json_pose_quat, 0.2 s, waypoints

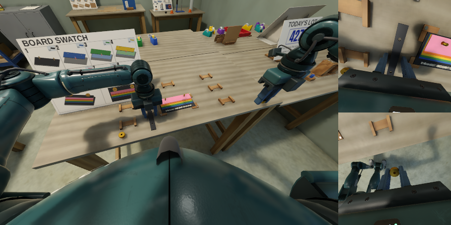R 400 -343 122, 0 0 -100, 27 -96 -1, 24. L 418 86 12, 0 0 -100, 28 -96 0, 36. Base. Head 0 52. Camera 105 0 418, 62 0 -78, 0 -100 0
{"right": {"position": [0.400, -0.343, 0.122], "rotation": [0.003, -0.991, -0.134, 0.002], "gripper": 0.024}, "left": {"position": [0.418, 0.086, 0.012], "rotation": [0.000, 0.990, 0.140, -0.002], "gripper": 0.036}, "base": [0.000, 0.000, 0.000], "head": [0.002, 0.899]}

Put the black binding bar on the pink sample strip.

{"right": {"position": [0.400, -0.343, 0.121], "gripper": 0.015}, "left": {"position": [0.418, 0.086, 0.011], "gripper": 0.013}}
